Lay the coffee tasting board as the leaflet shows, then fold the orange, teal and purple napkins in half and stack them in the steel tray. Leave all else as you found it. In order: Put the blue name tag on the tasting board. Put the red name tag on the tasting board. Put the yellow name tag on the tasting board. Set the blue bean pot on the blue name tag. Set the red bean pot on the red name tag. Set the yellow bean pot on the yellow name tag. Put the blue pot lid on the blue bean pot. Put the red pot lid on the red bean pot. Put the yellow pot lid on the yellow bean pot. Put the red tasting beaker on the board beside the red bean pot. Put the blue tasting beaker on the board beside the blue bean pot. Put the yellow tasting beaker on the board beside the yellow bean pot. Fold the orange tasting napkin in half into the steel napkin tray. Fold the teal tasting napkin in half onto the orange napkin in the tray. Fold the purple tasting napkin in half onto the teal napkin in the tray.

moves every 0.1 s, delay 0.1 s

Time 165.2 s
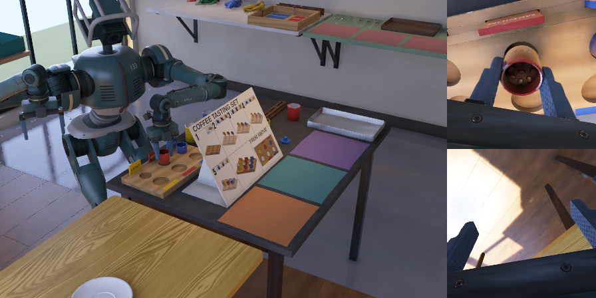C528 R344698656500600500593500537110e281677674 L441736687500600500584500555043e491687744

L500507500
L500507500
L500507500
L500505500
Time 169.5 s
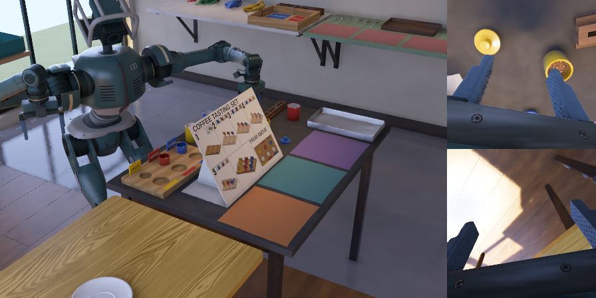C528 R344698656500600500593500537110e281677674 L527725767499600499584501555064e496681836

L537518511
L525532507
L512536503
L504533500
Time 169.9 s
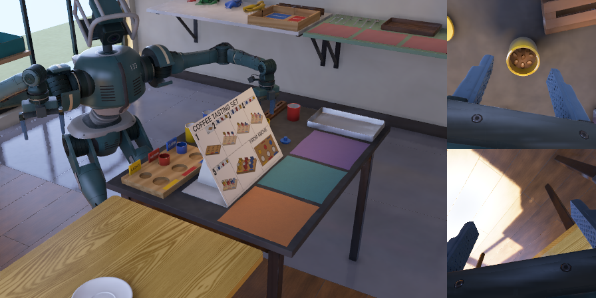C528 R344698656500600500593500537110e281677674 L543734773499600500584501555064e498682833

L500524500
L499516500
L500507500
hold
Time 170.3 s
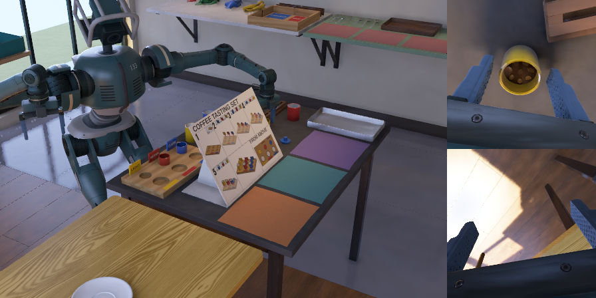C528 R344698656500600500593500537110e281677674 L543743773500600500584501555064e498683833

L500500499
hold
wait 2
L500500500500500500495
hold
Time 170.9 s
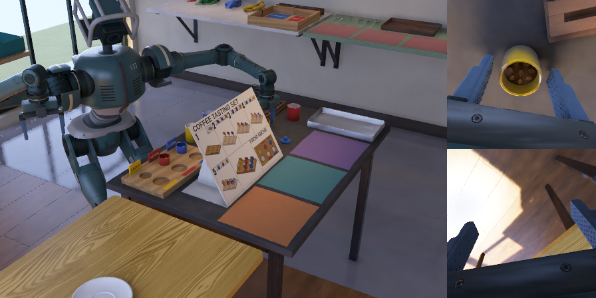C528 R344698656500600500593500537110e281677674 L544743773500600500584501555064e498683833

L500500500500500500495
hold
L500500500500500500495
hold
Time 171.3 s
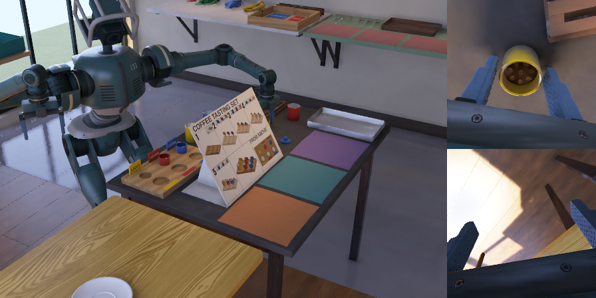C528 R344698656500600500593500537110e281677674 L544743773500600500584501555054e498683833

L500500500500500500495
hold
L500500500500499500495
hold
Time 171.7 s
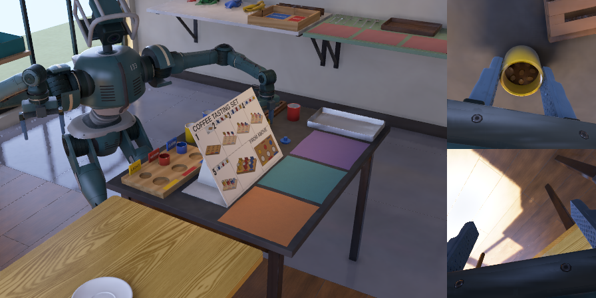C528 R344698656500600500593500537110e281677674 L544743773500600500584501555044e498683833

L500500500500500500500
hold
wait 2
L500492500
L500482500
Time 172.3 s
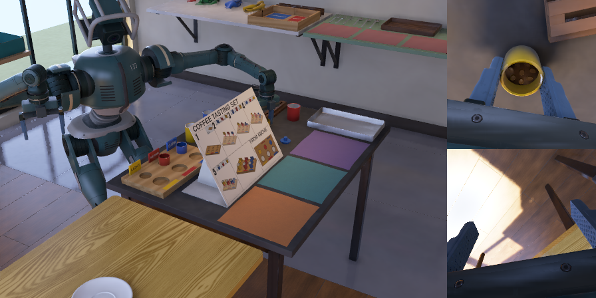C528 R344698656500600500593500537110e281677674 L544743773500600500584500555043e498683833

L500472500
L498465500
L491461497
L481462494501500500500
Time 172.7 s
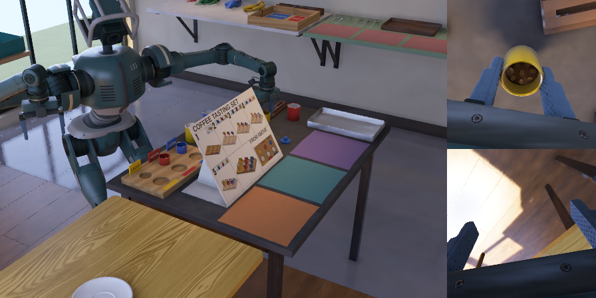C528 R344698656500600500593500537110e281677674 L543733773500600499584500555043e498682833

L468474490
L458488486
L454497484
L453500484
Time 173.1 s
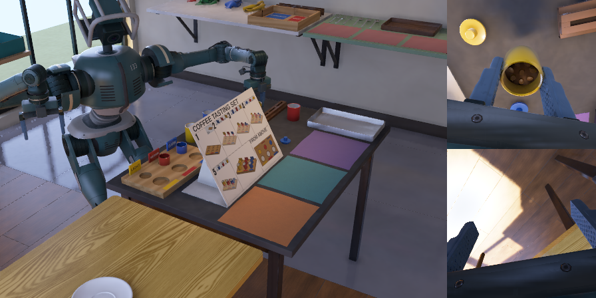C528 R344698656500600500593500537110e281677674 L533722769500600500584500555043e497681835

L453501482
L454501478
L457501474
L459501471
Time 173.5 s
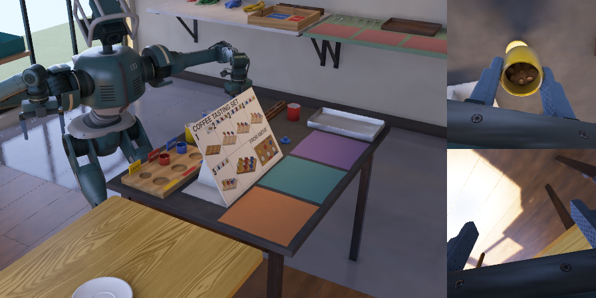C528 R344698656500600500593500537110e281677674 L513721762500600500584499555043e498681833

L460500469e516506469
L462500467e516504463
L464500465
L465500464
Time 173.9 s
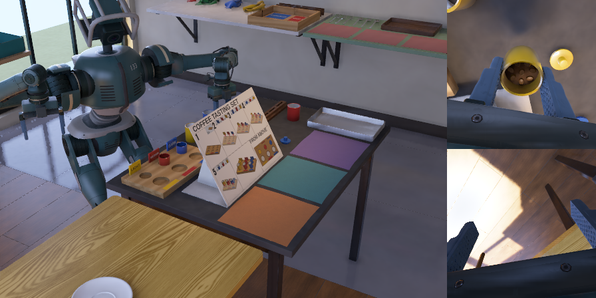C528 R344698656500600500593501537110e281677674 L494721748500600500583500555043e504684820

L466500463
L467500462
L468500461e503497447
L469500461e499490448
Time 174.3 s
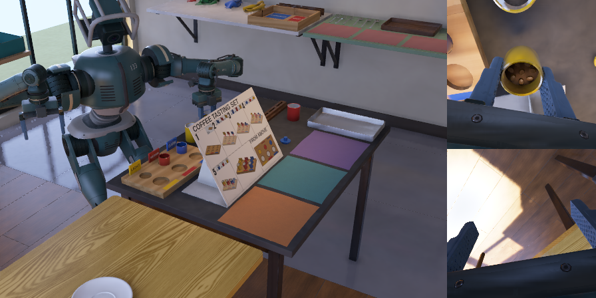C528 R344698656499600500593501537110e281677674 L479721732500600500583500555043e509686798

L470499461e495492449
L469500461499500500500e492490450
L469500461e488487453
L469500461e485490454
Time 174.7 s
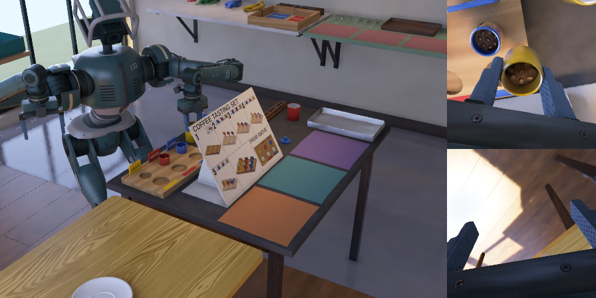C528 R344698656500600500593501537110e281677674 L468721717499600501583500555043e507682776

L470500461
L469500461
L469499460
L469499460
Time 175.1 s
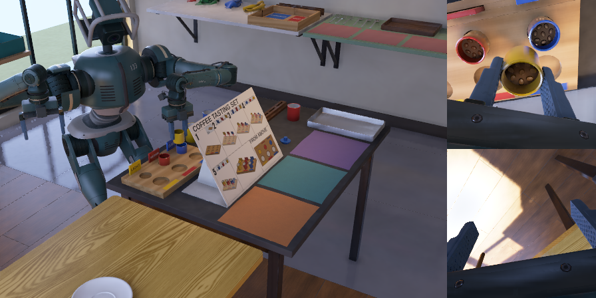C528 R344698656500600500593501537110e281677674 L455721700499600501583500555043e499680756

L470500461
L469500461499501499500
L469500460
L470501461e463494469
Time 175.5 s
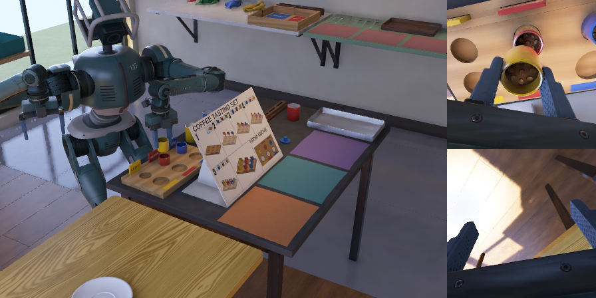C528 R344698656499600500593501537110e281677674 L441721684499600501583500555043e487679739

L473507464
L476514468
L485523480
L494527492
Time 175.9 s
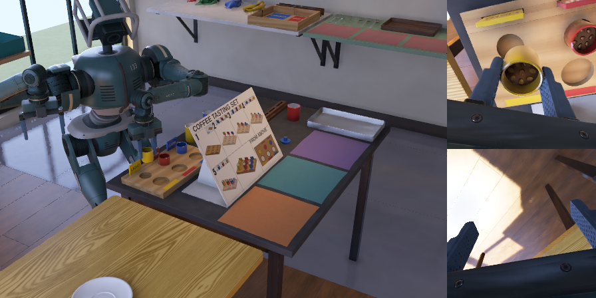C528 R344698656500600500593501537110e281677674 L427724666500600501584499555043e471678727

L500523499
L501516501
L501507500
hold
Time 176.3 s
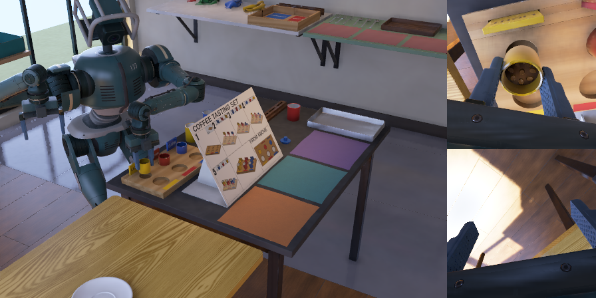C528 R344698656500600500593500537110e281677674 L426734664500600500584500554043e469683726

L500500500
hold
hold
L500502500
L500504500
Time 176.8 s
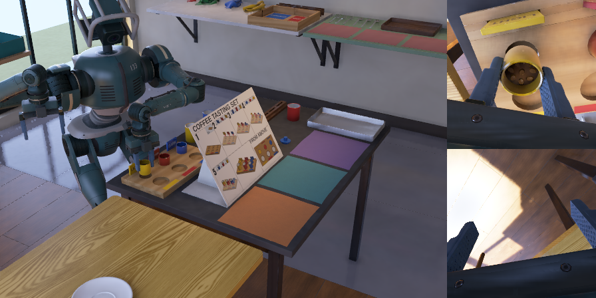C528 R344698656500600500593500537110e281677674 L426734664500600500584500554043e469684726

L501506500
L501507500500499501500
L500508500
L500508500500500500500
